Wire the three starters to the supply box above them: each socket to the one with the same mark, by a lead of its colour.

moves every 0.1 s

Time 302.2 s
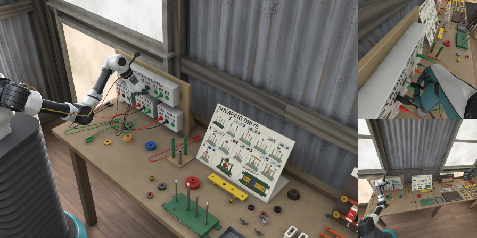C536 R451756668509585551570531435001t518536606i518559608m507545563r490543556l478542551e382753612

hold
hold
hold
R499499500
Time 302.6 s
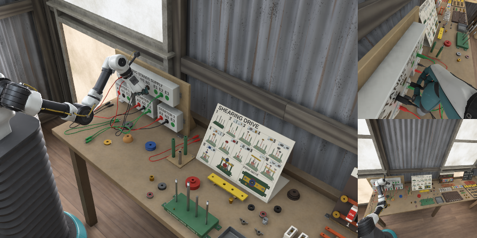C536 R451756668509585551570531435001t518536606i518559608m507545563r490543556l478542551e382753612

R499499501500501499500
R500499501
R500498501500500499500
R500498501
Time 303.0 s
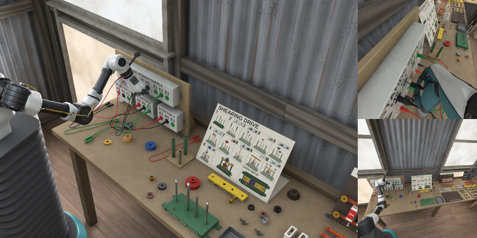C536 R452757669511585551569530435001t518536606i518559608m507545563r490543556l478542551e381753613

R501498502
R501498503
R501498502
R500498501
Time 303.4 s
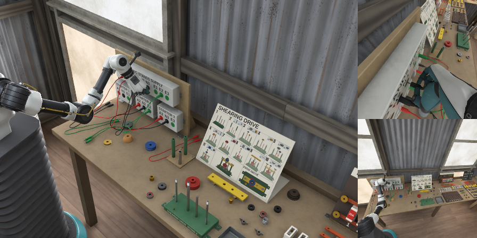C536 R453757669511585551570530435001t517536606i518559608m507545563r490543556l478542551e381752614

Ri501496498
Rt501505497i501495497
Rt501507497i501494497
Rt501508496i501493496
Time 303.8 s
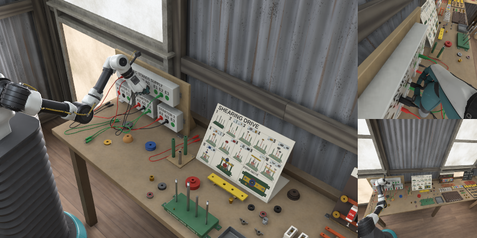C536 R453757669511585551570530435001t517536605i518559608m507545563r490543556l478542551e381752614

R499498501t503514493i503487493m500500501r500500501
R500498502t504522486i505480486l500500501
R501497503t505524483i505477483
R501497505t504524482i503476481m500500499l501500500
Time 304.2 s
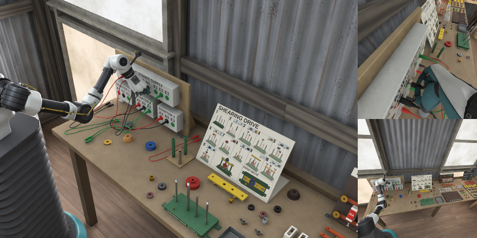C536 R453757670511585551570530435000t516537605i518559608m507545564r490542557l478542552e382752614

R501498505r500501499l500500499
R502498506i506476482
R502498505
R502497506
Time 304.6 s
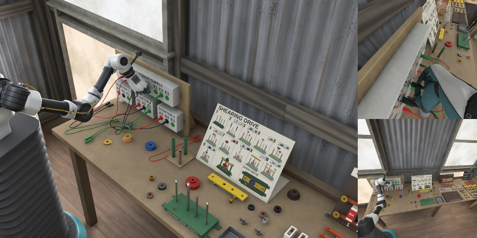C536 R454757671511585551569530435000t516538605i518559608m507545563r490543556l478542551e381751615

R502498507
R503498508
R503498509
R503497510
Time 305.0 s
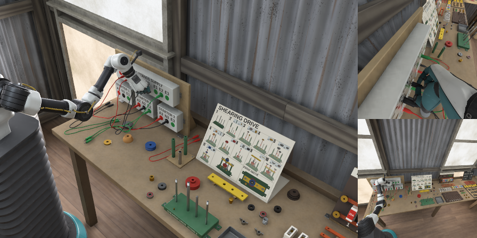C536 R454757672511586551569530434000t515538605i518560608m507545563r490543556l478542551e381750616

R503498510
hold
hold
hold
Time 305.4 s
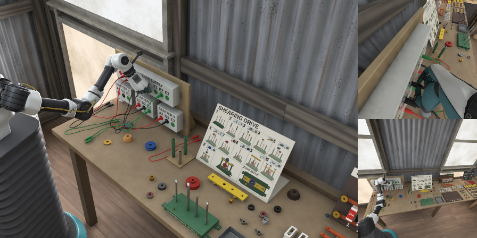C536 R455757672511585551569530434000t515539605i518560608m507545563r490543556l478542551e381749617

hold
hold
hold
hold
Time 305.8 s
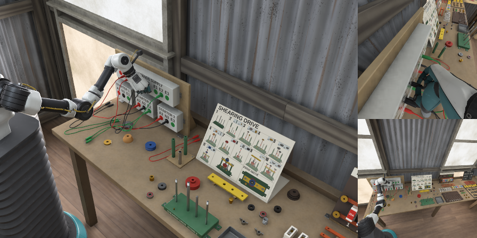C536 R455757672511585551569530434000t515539605i518560608m507545563r490543556l478542551e381749617

hold
R499498503
R498498499t505520487i505478485
R498498498t504516490i504481488
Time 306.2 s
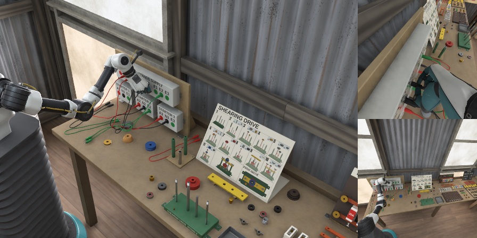C536 R455757672511585551569530435000t516538605i518559608m507545563r490543556l478542551e381750616

Rt503512493i503486492
Rt501504498i501495498
R497498499t500499500i500501500
R490497492t499497500i499503500
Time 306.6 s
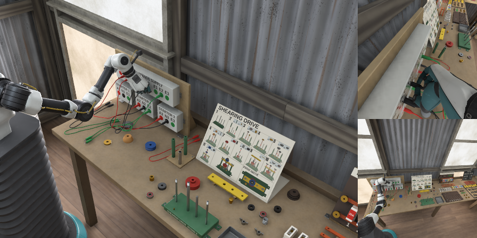C536 R454756672511585551570530435001t516537606i518561609m507545563r490543556l478542551e382750616

R482496484500498499500t499499500i500501500
R478495479499494497500t499498500i500502500
R479494480498489494500t500490500i499508499m500499503r500499502l500500501
R482496483498485492500t499479503i497520503m500499507r500500504l500500503
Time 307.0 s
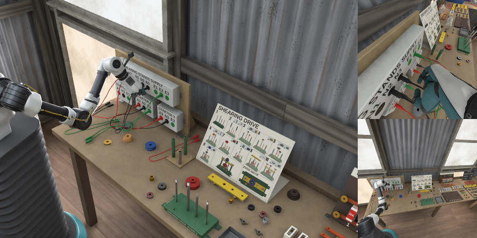C536 R446755664510585551578525442010t515530606i517567608m507544564r490543557l477542552e380757609

R485497487497483492500t498477511i498519509m500498507r500499504l501499503
R486497489497483491500t498483511m500500506r500497504l501498505
R487496490497483491500t500491507i499507505m500500505r500497504l501499503
R486496489497483491500t499496503r500498504
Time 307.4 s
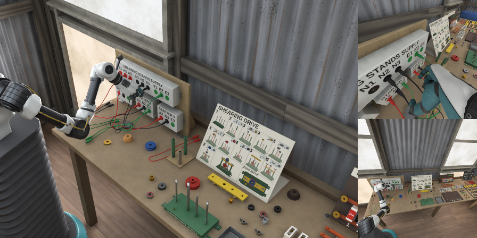C536 R442755660509586550590514459039t514510617i515584617m507543572r490540562l478540556e378764599

R487495489497482491500i500502501r500500502l500500502
R487496490498482492500t501499500r500500502
R488497491498482493500r500500502
R490498494499481496500l501500501
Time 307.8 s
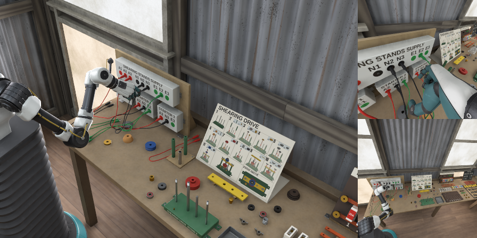C536 R437754656506587549599501486042t515508617i515586618m507543574r490540565l478540558e379768587

R491499496500481498500
R492499498500480499500r500501501
R493500500500480499500l500499501
R493499501500480500500
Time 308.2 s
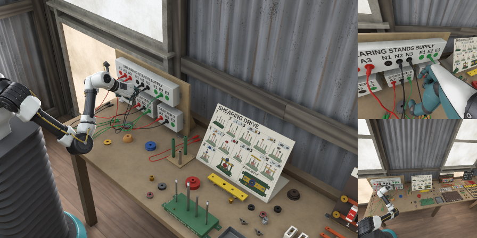C536 R434755655494587548599499514042t515508617i515586618m507543574r490540566l479539559e387764571

R493499501500481501500
R493499500500481501500
R493500500501480500500
R493500501501480500500
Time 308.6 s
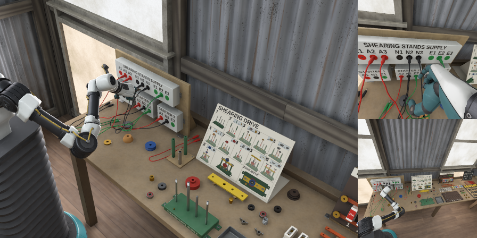C536 R431755655482587545593500537042t515508617i515586618m507543574r490540566l478539559e397752554

R493499501501480500500
R493499502500480500500
R493499502500480500500
R494500502500481500500
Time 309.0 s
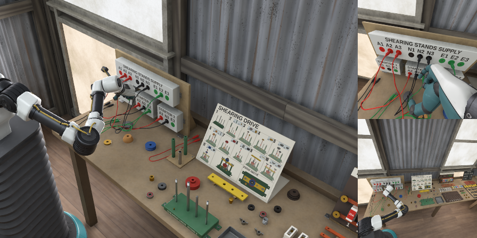C536 R427756655469587537577500564042t515508617i515586618m507543574r490540566l478539560e404738545

R493500501500481500500
R491502501500481500500
R489503500500480500500
R486505499501480500500
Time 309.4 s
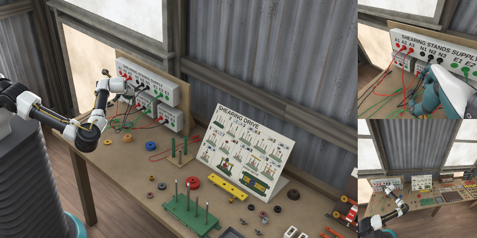C536 R424757654460587528556500583042t515508617i515586618m507543574r490540566l478539560e406733544

R482508498500480500500
R479511497500480500500
R477512497500480500500
R476512496500481500500
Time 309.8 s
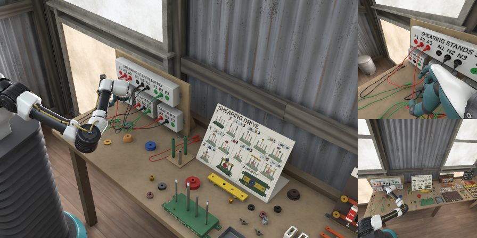C536 R415762652454587516531500595042t515508617i515586618m507543574r490540566l478539560e405736546

R475512496500481500500
R475513495500480500500
R476513496500480500500
R475513496500480500500
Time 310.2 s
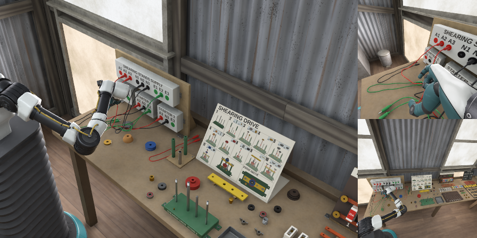C536 R407767650451587504508499600042t515508617i515586618m507543574r490540566l478539560e403743550

R475514496500481500500
R475518497500480500500
R475522498501480500500
R474527500502480501500
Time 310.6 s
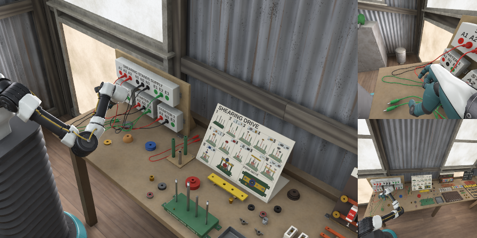C536 R396776648452587490476498597042t515508617i515586618m507543574r490540566l478539560e397753557

R475530501502481501500
R475535502503482501500
R476538503503482501500
R477540503503482502500
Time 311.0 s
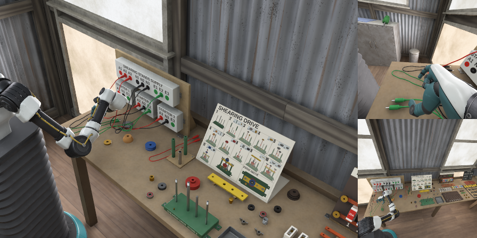C536 R387789648453587482455494589042t515508617i515586618m507543574r490540566l478539560e386765567

R478536504503484502500
R482528503503488501500
R487519501502491500500
R494509500
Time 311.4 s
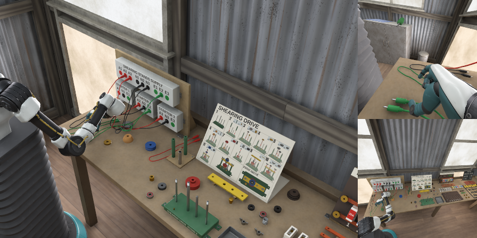C536 R380802649455586477440490579042t515508617i515586618m507543574r490540566l478539560e377772576

hold
hold
R499498500
hold
R495500497501499500500
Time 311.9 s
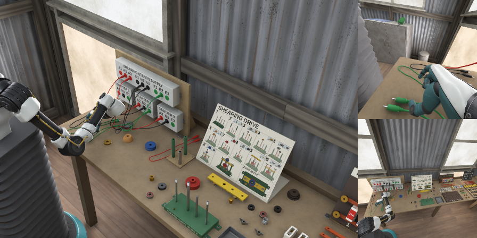C536 R380803649456587477439490578042t515508617i515586618m507543574r490540566l478539560e376772577

R489503493501499499500
R487507490
R488508491
R491509493
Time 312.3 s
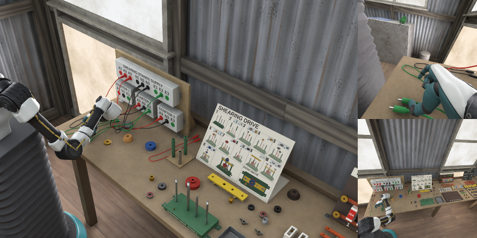C536 R376806646457587477438490578042t515508617i515586618m507543574r490540566l478539560e374774572

R494509496
R495510499t500503498i500498500
R493508502501500500500t500506500i500494500r500500499l501500499
R491507503t501510500i501490499m500500497r500500497l501500497
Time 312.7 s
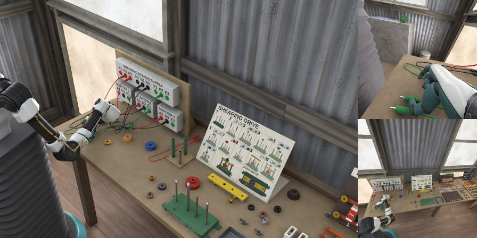C536 R374809646457587477438489578039t516510616i515584618m507543574r490540566l478539559e371775572

R489507504501500501500t499505500i500495499
R491506504501500501500t500503500m500500497r500500497l500500497
R492506503501500501500t499502500i500500499m500500497r500500497l500501498
R494506501501500501500t498503500i500498499m500500497r500500497l500501498
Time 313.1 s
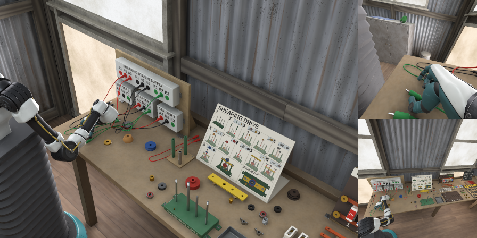C536 R371811647456587478438488577031t519514615i516578617m507543569r490540562l479540555e368776573

R496505499502500502500t497504500i500497499m500500497r500501497l500501498
R498505498t496505499i500497498m500500497l500501498
R500504497502501502500t496505499i500497498r500501498
R500503497502501502500i500497498m500501498r500501498l500501498
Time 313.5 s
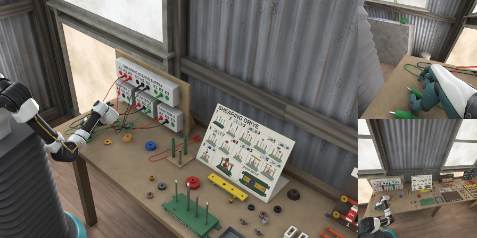C536 R371812646455587480438486577025t520519613i516574615m507544566r490541559l478541553e369776572

R500502498503500502500t496504499i501497498m500501498r500501498
R500502499503500502500t496502499i500499498m500501498r500501498
R501503499t497504498i501497497m500501498
R501503499498500499500t496501498i500499498m500501498r499501498l500501499
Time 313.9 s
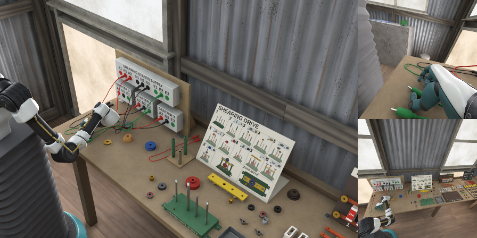C536 R372812645454587482439483577020t520523611i516571612m507545564r490542557l478541552e370776570

R500504499494500496500t496503498i500498498m500500499
R500505500492500494500t498509493i502489493m500500499
R500506500491500493500t499512493i503488492
R500505500493500494500t499511495i502490494
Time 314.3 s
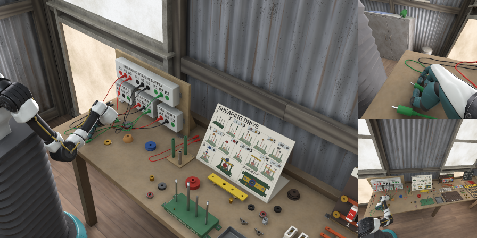C536 R372814645460588473438495578007t519531605i518561605m507545562r489543556l478542551e367777573

Ri501496498
R500500500499500499500i500497500
Rt499504500i500496500
Rt500505499i501494499
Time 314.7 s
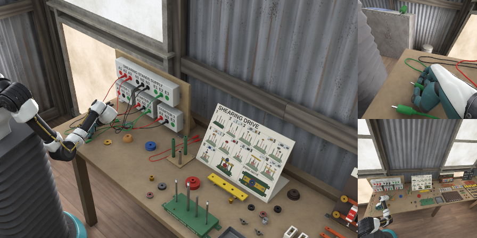C536 R372815645462588470438500578002t519536604i519559605m507545562r489543556l478542551e366777575

Rt500506499i501493499
Rt500507498i501492498
Ri501492497
hold
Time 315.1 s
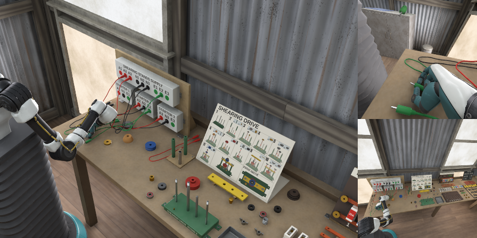C536 R372814645462588471438499578001t519536604i518559606m507545562r489543556l478542551e366777575

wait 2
Rt500504499i501496498
Rt500499500i500499500
R499500499t500498500i500502500
R499499500t500496502i499504500
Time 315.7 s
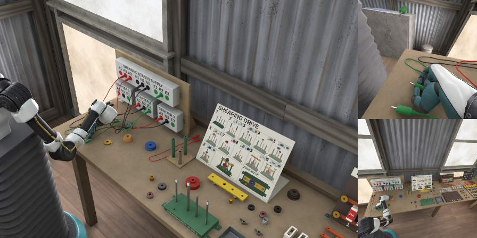C536 R372814645462588471438499578003t519535604i519559606m507545562r489543556l478542551e366777575

R502499502t500496500i499504500
R504499504
R506499504i499502501
R505500504i500502501
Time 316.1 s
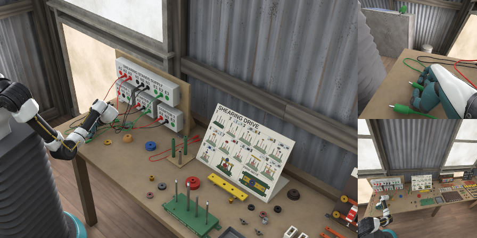C536 R374814646462588470438500578008t519531604i518563606m507545562r489543556l478542551e367777576

R503500502
hold
Ri499502501
hold
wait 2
